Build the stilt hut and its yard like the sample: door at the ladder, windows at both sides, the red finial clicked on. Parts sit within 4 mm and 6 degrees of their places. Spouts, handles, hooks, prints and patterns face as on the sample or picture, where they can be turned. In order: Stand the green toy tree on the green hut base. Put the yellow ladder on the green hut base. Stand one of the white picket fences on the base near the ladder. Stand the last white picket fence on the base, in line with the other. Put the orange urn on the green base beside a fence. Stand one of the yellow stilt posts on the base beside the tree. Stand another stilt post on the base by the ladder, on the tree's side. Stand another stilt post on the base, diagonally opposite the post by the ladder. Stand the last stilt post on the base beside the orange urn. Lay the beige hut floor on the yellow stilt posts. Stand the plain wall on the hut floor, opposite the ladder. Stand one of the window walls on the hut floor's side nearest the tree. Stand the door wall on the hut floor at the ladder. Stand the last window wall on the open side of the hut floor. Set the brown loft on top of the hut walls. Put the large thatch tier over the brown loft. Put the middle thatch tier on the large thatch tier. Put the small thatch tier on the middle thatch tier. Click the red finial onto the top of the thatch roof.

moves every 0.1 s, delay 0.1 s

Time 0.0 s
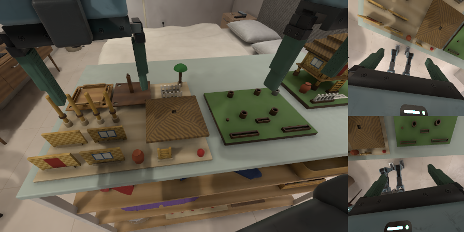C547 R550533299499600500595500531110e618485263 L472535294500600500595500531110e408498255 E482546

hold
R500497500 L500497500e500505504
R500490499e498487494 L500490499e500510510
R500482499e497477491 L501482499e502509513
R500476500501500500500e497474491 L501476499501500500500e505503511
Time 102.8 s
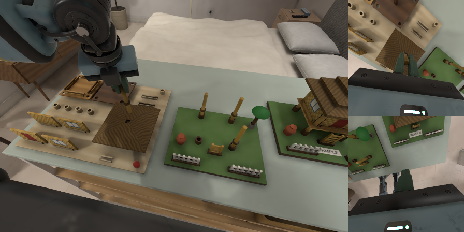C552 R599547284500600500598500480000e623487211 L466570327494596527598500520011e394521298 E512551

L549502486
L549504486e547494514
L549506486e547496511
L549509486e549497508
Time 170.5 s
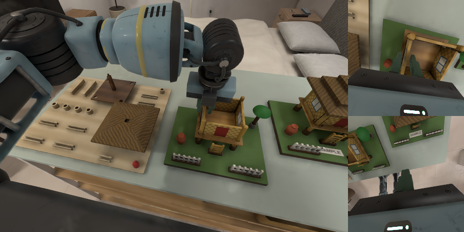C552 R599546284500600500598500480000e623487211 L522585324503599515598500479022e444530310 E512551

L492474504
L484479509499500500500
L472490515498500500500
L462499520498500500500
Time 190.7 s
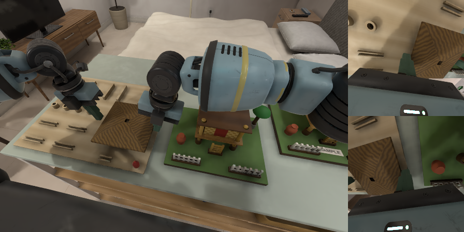C552 R484598314479598503596521480000e568538285 L437599326519598496596480480000e368542278 E511551

R494501502 L505503499
R493500502 L506501499
R494501501 L507501499500500500500
L508500498
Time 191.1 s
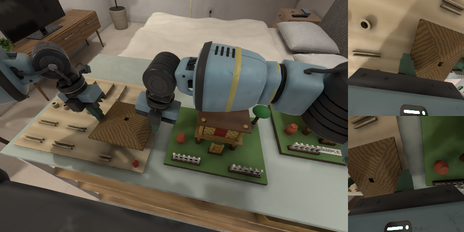C552 R482599315481598503596520480000e565539286 L438600326519598496596481480000e369543279 E511551

L508500498
hold
hold
hold
R494493500 L507493499
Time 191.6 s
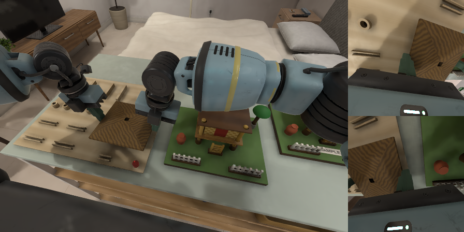C552 R482599315481598503596519480000e565538286 L439600325518598497596482480000e369543279 E511551

R494486500 L507486499
R496478500 L508479498
R498474499 L511476498
R503473500e509485498 L516474498
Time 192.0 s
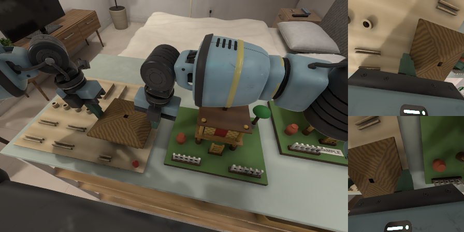C552 R483593315482598503596519480000e566535286 L439594325518598497596482480000e370541280 E511551

R510473500e514483497 L522474498
R518472500 L530474498
R524472500 L537473498
R528473500 L541473498
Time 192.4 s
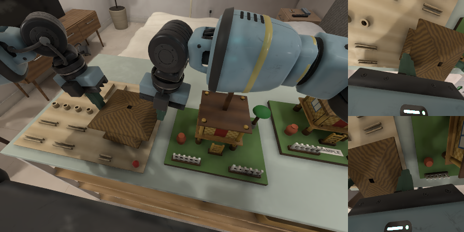C552 R491582315482598503596518480000e575528284 L448583325518598497596482480000e376538287 E512551

R528472500 L541473498e525485522
R528471500 L541473498
R528472500500499503500 L541473497500500498500
R529473500 L541474497
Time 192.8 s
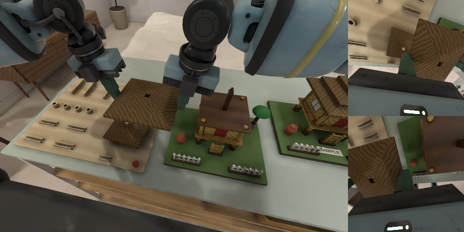C552 R504572315482598503596518480000e584525281 L461573326518598497596482480000e384533294 E512551

R529472500 L541473498
R528472500 L541473498
R528473500e522490486 L541474498
R531479500e524492484 L544480498
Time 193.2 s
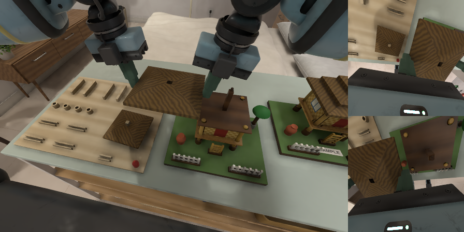C552 R521559315482598503596519480000e598520274 L478560325517598497597483481000e400526303 E511551

R534486499 L546487497e537488512
R536494500 L548494497e537489510
R536498500500499503500 L549498498
R535503500 L547504498
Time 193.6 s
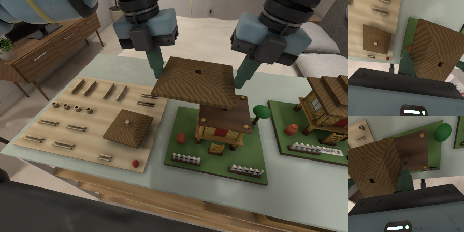C552 R537554315482598503596519480000e606519268 L493555325517598497597482481000e412521306 E512551

R532504500 L544505498
R524505500 L537505497500500497500
R516504500 L529504497
R508502500 L520502498
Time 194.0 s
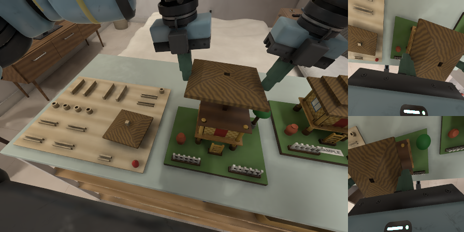C552 R552556316481598503596519480000e615523261 L508557325517598497597482481000e427521309 E512551

R502501500 L514501498
L510500498
R495499500
hold
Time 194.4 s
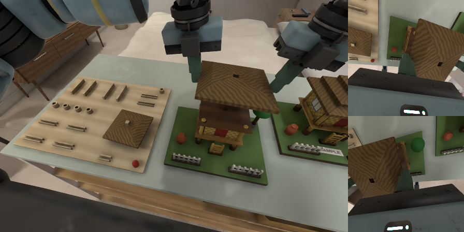C552 R557557316481598503596519480000e618524259 L513558325518598497596482481000e431521309 E511551

hold
hold
R494501500503499500500 L506503497503500496500
R494502500506498498500 L507506497505499494500
R494503500507498498500 L507508496506499494500
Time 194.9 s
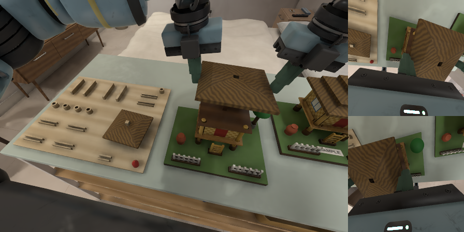C552 R557558315484599506597517482000e618524259 L513560325521598501596480481000e429522309 E511551

R494504500506498499500 L507508497505500495500
R494505500 L506507497503500496500
R494506500 L506506497
R494506500501499502500 L506506498
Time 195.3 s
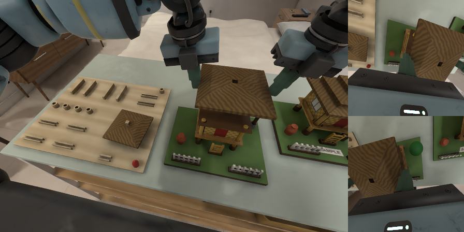C552 R557560315487599511598514483000e619524258 L513563325523597506596478480000e426524309 E511551

R494505500 L506505498
R493503500 L506503498
hold
hold
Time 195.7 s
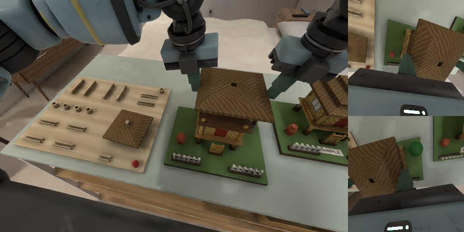C552 R557562315488599511598514483000e619525258 L514565325523597506596478480000e426525309 E511551

hold
R493506500 L506505498
R493512500e502505499 L506512498
R494516500e503506499 L506516498
R494517500e503506499 L506517498
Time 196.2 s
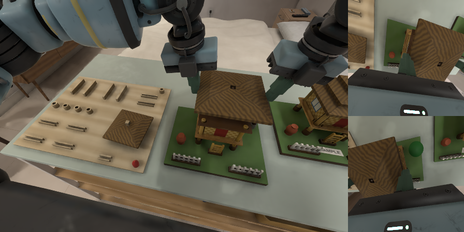C552 R557566315488599511598514483000e620526257 L514569325523597506596478480000e426527310 E511551

R493518500 L506517498e500508501
R493518499 L505518498e500508501
R493516500 L506515498e500508501
R493515500 L506514498e501509501
